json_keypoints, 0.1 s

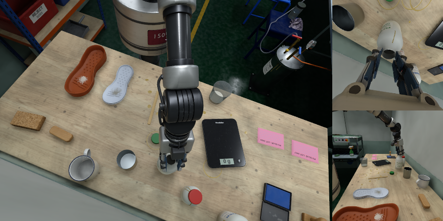R 716 -218 1087, 32 -11 -94, 34 94 0, 36. Camera 746 -308 1650, -32 24 -92, 41 91 9
{"arm": {"points": [677.3, -204.0, 1199.6, 706.6, -244.0, 1086.8, 725.4, -191.5, 1086.9]}}

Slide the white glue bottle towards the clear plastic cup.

{"arm": {"points": [663.9, -153.2, 1210.6, 691.3, -191.4, 1097.8, 710.9, -149.7, 1097.9]}}
